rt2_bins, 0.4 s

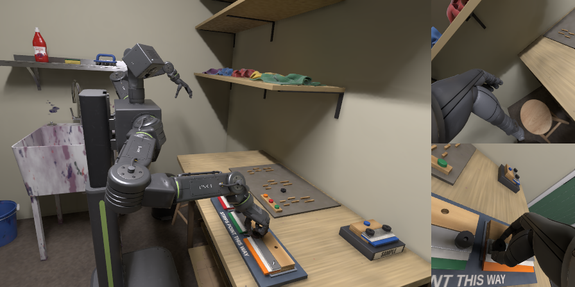R 356 -513 58, 0 0 -100, 87 -50 0, 14, tips 13 20 105, 13 58 105, 6 37 59, -9 35 52, -18 34 47. L 378 448 373, 0 0 -100, -100 0 0, 81, tips 13 10 103, 18 -89 104, 3 -90 105, -11 -90 102, -24 -88 86. Base. Camera -37 -1017 559, 39 87 -31, 92 -39 6

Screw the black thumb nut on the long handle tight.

0 128 128 128 128 128 128 226 115 133 128 140 123 128 128 128 128 128 128 128 128 128 128 128 128 128 128 128 128 0 128 128 128 128 128 128 128 128 128 128 128 128 128 128 128 128 128 128
